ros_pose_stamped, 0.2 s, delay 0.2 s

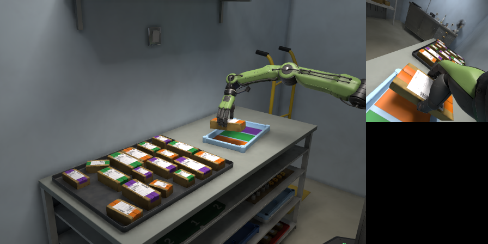R 382 -661 876, -1 7 -100, 89 45 2, 66, tips 15 6 124, 21 87 126, 4 88 125, -13 88 122. Base. Camera 1410 534 1438, -50 -80 -34, -85 53 2
pose: {position: {x: 0.3818, y: -0.6608, z: 0.8757}, orientation: {x: -0.522, y: -0.852, z: -0.028, w: 0.024}}
gripper: {position: 0.0664}
thumb: {thumb_x: 0.0150, thumb_y: 0.0061, thumb_z: 0.1244}
index: {index_x: 0.0211, index_y: 0.0873, index_z: 0.1256}
middle: {middle_x: 0.0043, middle_y: 0.0876, middle_z: 0.1254}
ring: {ring_x: -0.0125, ring_y: 0.0877, ring_z: 0.1216}
base: {forward: 0.0000, left: 0.0000, turn_left: 0.000}

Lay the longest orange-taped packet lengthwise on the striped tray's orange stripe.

pose: {position: {x: 0.3834, y: -0.6605, z: 0.8755}, orientation: {x: -0.522, y: -0.852, z: -0.027, w: 0.025}}
gripper: {position: 0.0514}
thumb: {thumb_x: 0.0153, thumb_y: 0.0210, thumb_z: 0.1240}
index: {index_x: 0.0209, index_y: 0.0789, index_z: 0.1256}
middle: {middle_x: 0.0038, middle_y: 0.0826, middle_z: 0.1244}
ring: {ring_x: -0.0124, ring_y: 0.0857, ring_z: 0.1216}
base: {forward: -0.0055, left: 0.0000, turn_left: -0.002}
